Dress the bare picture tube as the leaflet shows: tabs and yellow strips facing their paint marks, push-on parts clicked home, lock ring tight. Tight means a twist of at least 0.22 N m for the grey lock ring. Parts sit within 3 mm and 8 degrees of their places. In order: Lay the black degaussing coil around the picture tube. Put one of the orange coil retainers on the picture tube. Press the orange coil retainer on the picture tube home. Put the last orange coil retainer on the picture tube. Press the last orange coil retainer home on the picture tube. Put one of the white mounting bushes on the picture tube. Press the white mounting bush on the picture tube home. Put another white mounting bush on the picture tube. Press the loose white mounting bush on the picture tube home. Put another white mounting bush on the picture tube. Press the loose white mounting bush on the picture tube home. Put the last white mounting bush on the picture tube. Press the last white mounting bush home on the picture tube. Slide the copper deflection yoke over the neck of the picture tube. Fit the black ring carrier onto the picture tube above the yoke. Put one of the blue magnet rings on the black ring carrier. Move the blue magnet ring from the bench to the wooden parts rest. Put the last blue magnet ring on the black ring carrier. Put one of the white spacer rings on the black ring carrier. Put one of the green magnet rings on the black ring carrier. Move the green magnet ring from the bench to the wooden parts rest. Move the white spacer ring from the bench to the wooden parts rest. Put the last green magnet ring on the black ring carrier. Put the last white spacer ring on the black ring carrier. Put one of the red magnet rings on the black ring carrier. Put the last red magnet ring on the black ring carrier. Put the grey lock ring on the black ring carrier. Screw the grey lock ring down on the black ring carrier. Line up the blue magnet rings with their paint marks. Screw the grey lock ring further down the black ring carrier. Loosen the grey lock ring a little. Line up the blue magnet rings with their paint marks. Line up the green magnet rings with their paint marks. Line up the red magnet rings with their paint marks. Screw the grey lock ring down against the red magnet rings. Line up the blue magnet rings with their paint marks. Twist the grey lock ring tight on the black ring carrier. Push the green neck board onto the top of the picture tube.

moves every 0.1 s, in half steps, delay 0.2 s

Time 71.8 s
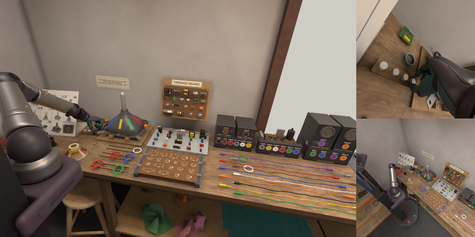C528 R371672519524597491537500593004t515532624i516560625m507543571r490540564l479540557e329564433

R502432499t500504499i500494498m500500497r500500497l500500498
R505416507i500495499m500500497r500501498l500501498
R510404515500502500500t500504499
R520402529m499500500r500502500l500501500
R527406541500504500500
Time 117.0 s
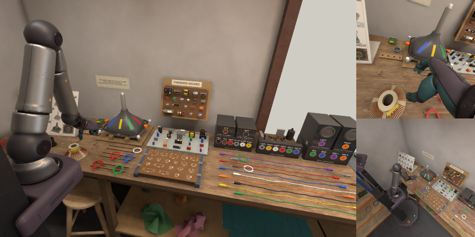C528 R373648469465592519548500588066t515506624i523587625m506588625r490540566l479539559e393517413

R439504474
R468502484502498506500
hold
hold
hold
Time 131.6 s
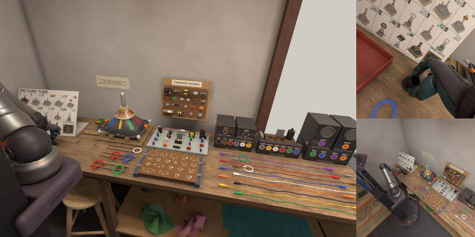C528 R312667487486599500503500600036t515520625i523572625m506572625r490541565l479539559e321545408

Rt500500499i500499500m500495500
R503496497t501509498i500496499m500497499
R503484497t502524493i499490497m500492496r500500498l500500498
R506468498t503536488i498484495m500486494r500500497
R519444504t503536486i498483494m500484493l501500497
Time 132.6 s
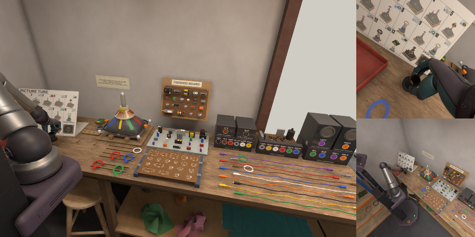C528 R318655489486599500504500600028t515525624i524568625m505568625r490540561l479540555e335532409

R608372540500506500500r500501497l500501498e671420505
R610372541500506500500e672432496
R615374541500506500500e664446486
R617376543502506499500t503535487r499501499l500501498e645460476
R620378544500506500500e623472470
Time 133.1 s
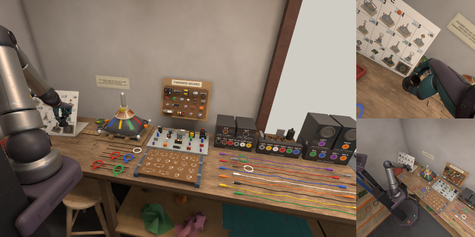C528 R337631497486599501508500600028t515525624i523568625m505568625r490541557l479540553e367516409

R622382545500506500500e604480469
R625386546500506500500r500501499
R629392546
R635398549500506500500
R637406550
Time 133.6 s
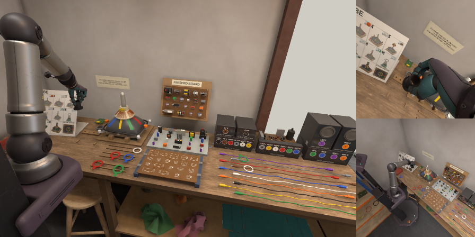C528 R361607506486599502512500599028t515525624i523568625m505568625r490542556l478541551e387512402

R640414551500506500500
R642424552500506500500
R642438552500506500500
R640454551501506502500
R630476548501506502500
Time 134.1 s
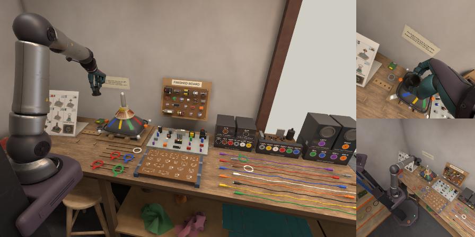C528 R388590516486599502516500599028t515525624i523568625m505568625r490542556l478541551e398513403

R622494543502506499500
R604512537
R584522530
R554520518500502500500
R529512508
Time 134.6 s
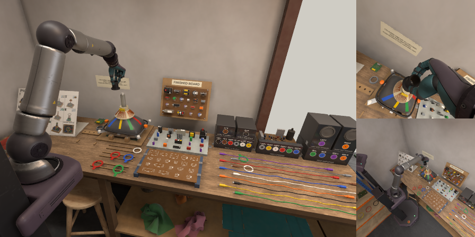C528 R413587525486599502519500598028t515525624i523568625m505568625r490542556l478541551e407518410

Rt502534487
hold
hold
hold
hold
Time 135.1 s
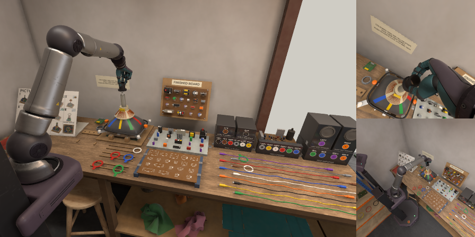C528 R418589527486599502520500598028t515525624i523568625m505568625r490542556l478541551e409520412

R499500496
hold
hold
R499498498
R499498498
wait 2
R499506496502500499500
R498512494
R498522494
R499528496
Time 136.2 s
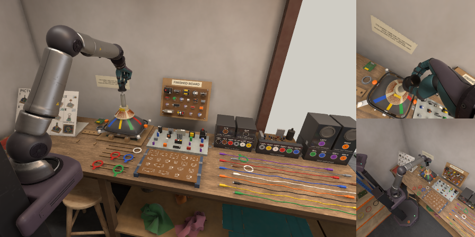C528 R418590527486599503520500598028t515525624i523568625m505568625r490542556l478541551e409520412

R499542496
R499554498
R499562498
R501568497
R501564497
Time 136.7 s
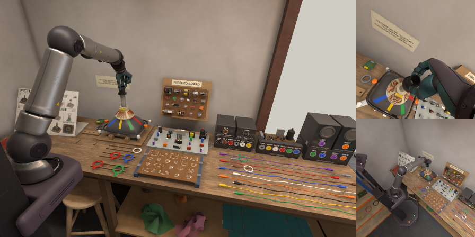C528 R417598526487599503520500598028t515525624i523568625m505568625r490542556l478541551e410521414

R500558496
R501546497
R499536498
R499526498
R499522498
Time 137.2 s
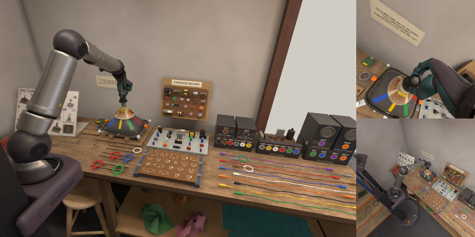C528 R417610526486599503520500598028t514525624i523568625m505568625r490542556l478541551e411523417

R501526497
R501528497
R501524497
R500526496
R499532496
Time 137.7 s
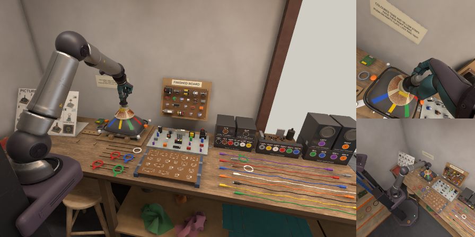C528 R417612527487599504520499598028t514524624i523568625m505568624r490542556l478541551e412524418

R499536496t504536486i498482494
R499540496
R500542496
hold
hold
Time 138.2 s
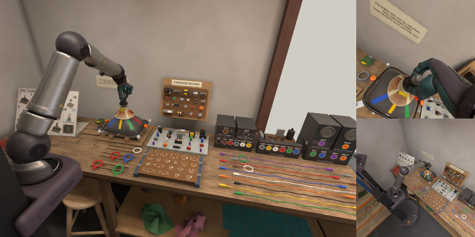C528 R417613527487599505520498598028t514524624i524567625m505567623r490542556l478541551e412525418

hold
R499534496t505542482i497480493m500482493r500501500
R499536496t507548476i497477491m500479491
R499540496t507549475i496476491m500478491
R499542496
R499528496
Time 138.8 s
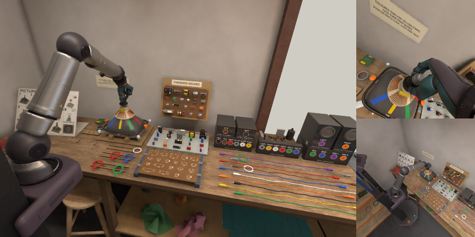C528 R418616527487599504520498598027t515524624i525566625m505567624r490543556l478541551e412526419

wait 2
Rt505539484i498481494m500483493
R499516496t501514497i500493498m500494498
Rt500499500i500501500m500501500
R499512496t500497500i499503500m500503500
R499502496t500496499i499505500m500505500
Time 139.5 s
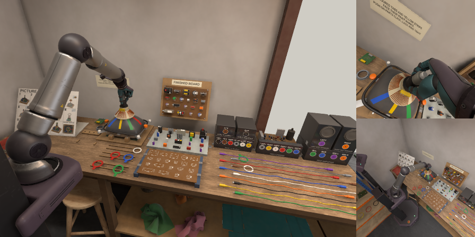C528 R417618527487599504520499598029t515523624i524567625m505567624r490543556l478541551e413526420

R499482496t500488499i500513500m501513501r500498503l500500503
R500458496t500490500i500511500m501513501r500499503l500499503
R501440497t500495500i501506500m501506501r500498507l501498506
R501424497t500501501r500500504l500499504
R501416497r500500504l500500503
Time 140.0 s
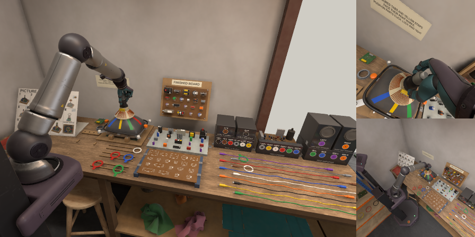C528 R417616526487599503520500598053t514512624i523580625m506581625r490542559l478541553e412525418

R501434497r500500502l500500502
R501460497r500500502
hold
Rr500499501l501500501
Rr500499501
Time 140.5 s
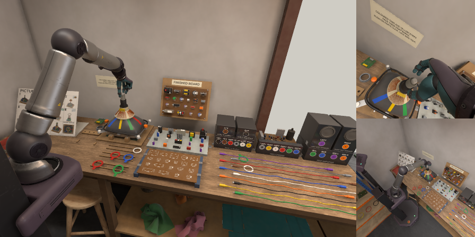C528 R417604526487599503520500598051t514514624i524580625m506580625r490541564l478540558e410522415

hold
Rl500500501
Rt501498500i499504501m500495499r500500501
Rt500490501i496512502m499483489
Rt500480500i494520500m499469471
Rt500477499i494520498m500470458
Rt501484498i495514497m501484465
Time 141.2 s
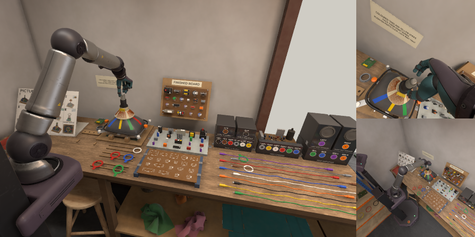C528 R417604526487599503520500598055t515508625i522588627m506567618r490540566l479539560e410522415

Ri497506498m501495479
Rt500497499m500499491
Rm500499496
hold
hold
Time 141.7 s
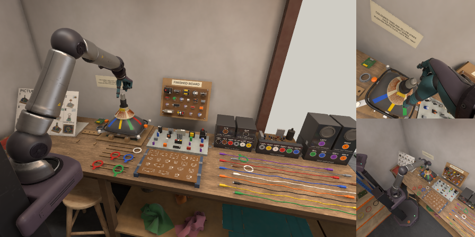C528 R417604526487599503520500598070t515488623i516604624m506544575r490541566l479539560e410522415

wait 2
R518506485500510500500t500515502i500491501
R535514467501520502500t500518502i500488501
R549530445501536502500i500489500
R555546425501548502500t500511500
R551564405501562502500t500511500i500493499
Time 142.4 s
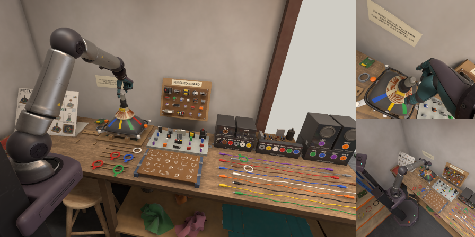C528 R420605524486599504526500597051t515502625i515592627m506543575r490541566l479539560e409520413

R546578390501570502500t500512500i500489500
R539590378503574503500t500511500i500488500
R533596369503576503500t500509500i500488500
R525598366503576503500t500508500i500488500
R521598365503574501500t500505500i500492500
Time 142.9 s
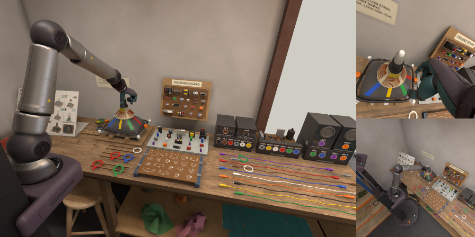C528 R429620505487599511564500577028t515518625i516579625m506543575r490541566l479539560e392516411

R517598367502574499500t501510498i501488498m500500499r500500499l500500499
R515600366502576499500t500503500i499496500m500501500r500499500l500499500
R513598366502576499500t501514496i501486496m500500499r500500499l500500499
R511598367504576499500t499499501i499502501m500500501r500500501l501500500
R509594374504572499500
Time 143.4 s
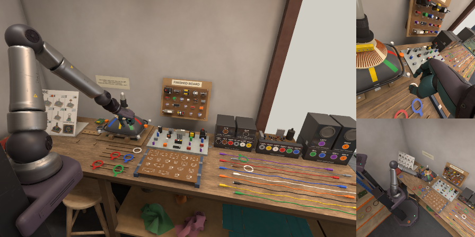C528 R432641479493598517594501535011t515528624i516565625m506544574r490540566l478539559e365525422

R506590382504568499500
R504576400502556499500
R504564417500544500500
R504542443500528500500
hold
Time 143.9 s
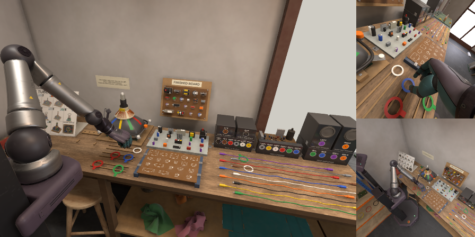C528 R433658456502598521599500490012t515528625i515566626m506544575r490540567l479539559e350542433

hold
hold
hold
hold
hold
hold
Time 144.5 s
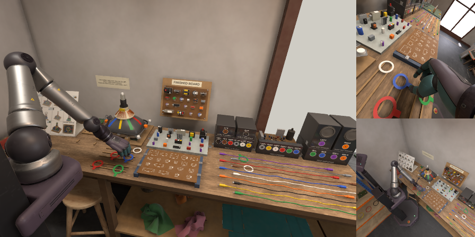C528 R434663451504598521598500481012t515528625i515566626m506544575r490540567l479539559e348545435

hold
R502500499
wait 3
R501518497
R500534496500502500500
R500546496
R500548496
R502542495
R501534497
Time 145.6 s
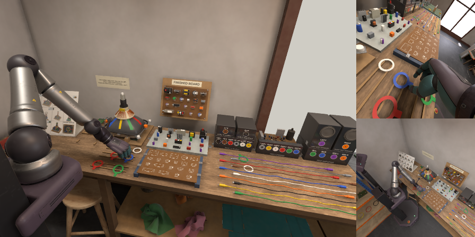C528 R434668451504598521598500480012t515528625i515566626m506544575r490540567l479539559e349550439

R501526497
R501520497t500507500i500495500
R502514499
R502510499t500507500i500494500
Rt500506500i500494500
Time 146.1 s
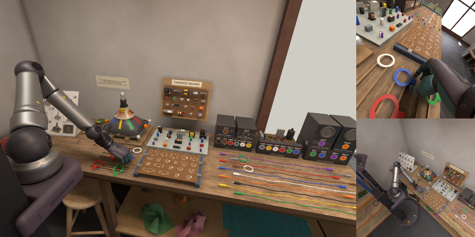C528 R434674450504598521598500480008t515530625i515564626m506544575r490540567l479539559e350555443

R501504497t501506500i501494500
Rt501506498i501495498m500500499r500500499
Rt501514495i502487495m500500497r500500497l500500498
Rt503523491i504479491
Rt503525490i504479491m500500497r500500497l500500497
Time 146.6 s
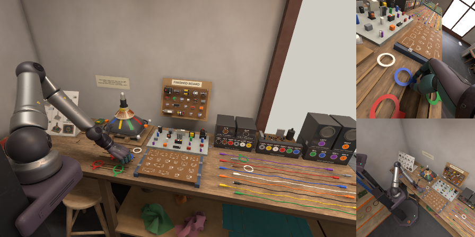C528 R434674450504598521598500480002t515534625i516559626m506544574r490540566l479539559e350555443

R501502497i504478491m500500497r500500497
R501488497m500500497r500500497l501500498
R501470497m500500497r500500497l501501498
R498440511499502498500t504521492i504481492m500500497r500500497l500501498
R491412527500506500500t502514496i502487496m500500497l500500498e471436441
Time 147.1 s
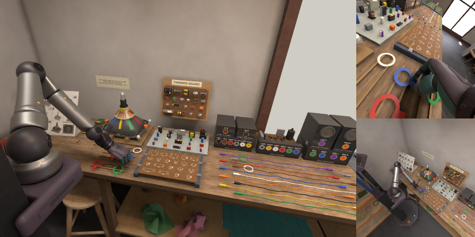C528 R434674450504598521598500480000t514536624i515559626m506544569r490540561l479539556e350554442

R485386544500508500500t502511497i502489497m500500497r500501497l500500498e461424421
R481368557500512500500m500500497l500501498e461422410
R478356566500514500500t503513496i502487496m500500497l500501498
R474352572500516500500t503515495i502485495r499501499
R473350579500516500500t503518493i503483493m500501498r499501499l500501499
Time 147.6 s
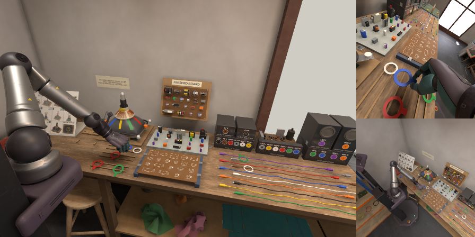C528 R431655458505598520597500475001t515535625i516559626m506544565r491541558l479541552e343540428

R472350584500518500500t502520492i503481492
R470354589500518500500t503522492i504479491r500501499
R469356591500518500500t503524491i504477490r500501499
R467360597500518500500
R467366603500516500500t504523491
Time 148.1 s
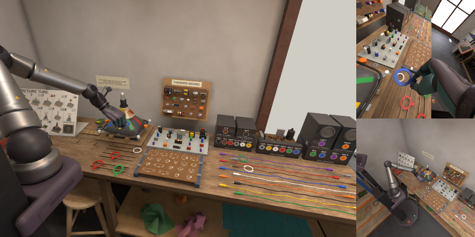C528 R426626474508598519593500464001t515536624i519559626m506545563r490542556l478542551e339534417

R466376607500516500500r500501500
R465388610500516500500
R463408611500516500500
R465428608500516500500
R467458603501516502500
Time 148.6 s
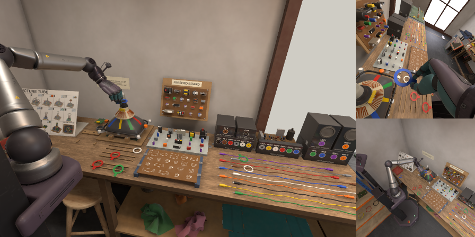C528 R420600495510598518589499454001t515536625i516559626m506545562r490543556l478542551e343537424

R470484593501514502500
R475512578503512501500
R481530563503510501500
R489528538
R495518519t504520492i504481492
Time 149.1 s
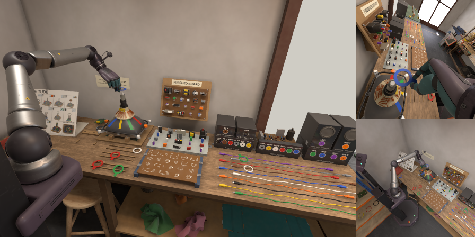C528 R414595515512598517583499445001t515536625i516559626m506545562r490543556l478542551e350547438

R500506504t503514495i502487495
Rt503511496i501489496
Rt503511497
hold
R502502499496500501500
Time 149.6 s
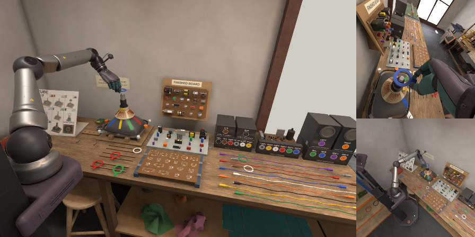C528 R412598519512598517582500443001t516536624i516559626m506545562r490543556l478542551e351550440

R505520507481506505500
R508540514467512509500
R509558513467512509500
R507560506t500514495i502486495
R501552497t500512496i502489496
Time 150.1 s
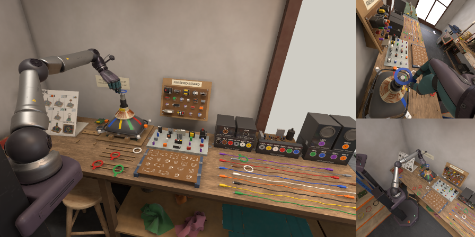C528 R413602520510599507580496440002t517535625i516559626m506545562r490543556l478542551e359557448

R500542494
R500530496
R501520497
R498508494
R496504491
